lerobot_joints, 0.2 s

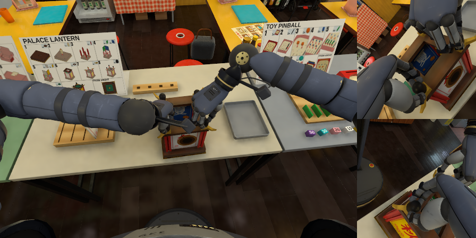R joints 69 40 -77 100 108 -77 -67, 432 -89 217, 0 0 -100, -53 85 0, 17, tips 15 31 124, 24 62 126, 6 62 125, -10 42 56, -22 41 51. L joints 78 33 -96 132 37 -85 88, 414 40 218, 0 -1 -100, -97 25 0, 18, tips 15 -30 124, 23 -63 125, 6 -63 125, -10 -42 56, -22 -42 51. Torso joints 795. Base. Head 0 56. Camera 121 1 694, 56 0 -83, 0 -100 0
{"right_j1.pos": 69.2, "right_j2.pos": 40.1, "right_j3.pos": -76.9, "right_j4.pos": 100.3, "right_j5.pos": 108.2, "right_j6.pos": -76.6, "right_j7.pos": -67.5, "right_grip.pos": 17, "right_thumb_x.pos": 14.5, "right_thumb_y.pos": 30.5, "right_thumb_z.pos": 124.2, "right_index_x.pos": 24.2, "right_index_y.pos": 62.3, "right_index_z.pos": 125.6, "right_middle_x.pos": 5.7, "right_middle_y.pos": 62.2, "right_middle_z.pos": 124.9, "right_ring_x.pos": -10.2, "right_ring_y.pos": 42.1, "right_ring_z.pos": 56.4, "right_little_x.pos": -21.8, "right_little_y.pos": 41.3, "right_little_z.pos": 51.2, "left_j1.pos": 77.6, "left_j2.pos": 33.5, "left_j3.pos": -96.0, "left_j4.pos": 132.2, "left_j5.pos": 36.6, "left_j6.pos": -84.7, "left_j7.pos": 88.2, "left_grip.pos": 19, "left_thumb_x.pos": 14.8, "left_thumb_y.pos": -30.1, "left_thumb_z.pos": 123.6, "left_index_x.pos": 23.1, "left_index_y.pos": -63.1, "left_index_z.pos": 125.2, "left_middle_x.pos": 5.8, "left_middle_y.pos": -62.8, "left_middle_z.pos": 124.7, "left_ring_x.pos": -10.0, "left_ring_y.pos": -42.3, "left_ring_z.pos": 56.2, "left_little_x.pos": -21.9, "left_little_y.pos": -42.1, "left_little_z.pos": 51.1, "t1.pos": 794.7, "forward.pos": 0.0, "left.pos": 0.0, "turn_left.pos": 0.0, "pan.pos": -0.1, "tilt.pos": 56.1}

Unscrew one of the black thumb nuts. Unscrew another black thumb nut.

{"right_j1.pos": 72.1, "right_j2.pos": 32.2, "right_j3.pos": -79.3, "right_j4.pos": 91.9, "right_j5.pos": 112.0, "right_j6.pos": -91.1, "right_j7.pos": -89.0, "right_grip.pos": 2, "right_thumb_x.pos": 15.4, "right_thumb_y.pos": 40.2, "right_thumb_z.pos": 121.6, "right_index_x.pos": 23.1, "right_index_y.pos": 55.1, "right_index_z.pos": 123.6, "right_middle_x.pos": 5.7, "right_middle_y.pos": 56.8, "right_middle_z.pos": 123.3, "right_ring_x.pos": -10.6, "right_ring_y.pos": 41.9, "right_ring_z.pos": 56.6, "right_little_x.pos": -21.4, "right_little_y.pos": 41.2, "right_little_z.pos": 51.1, "left_j1.pos": 75.5, "left_j2.pos": 23.4, "left_j3.pos": -94.0, "left_j4.pos": 128.2, "left_j5.pos": 39.4, "left_j6.pos": -106.3, "left_j7.pos": 112.1, "left_grip.pos": 3, "left_thumb_x.pos": 16.3, "left_thumb_y.pos": -39.0, "left_thumb_z.pos": 121.1, "left_index_x.pos": 22.4, "left_index_y.pos": -58.6, "left_index_z.pos": 123.9, "left_middle_x.pos": 5.7, "left_middle_y.pos": -58.8, "left_middle_z.pos": 123.2, "left_ring_x.pos": -10.1, "left_ring_y.pos": -42.5, "left_ring_z.pos": 56.0, "left_little_x.pos": -21.4, "left_little_y.pos": -41.7, "left_little_z.pos": 51.3, "t1.pos": 794.1, "forward.pos": 0.0, "left.pos": 0.0, "turn_left.pos": 0.0, "pan.pos": -0.1, "tilt.pos": 56.1}
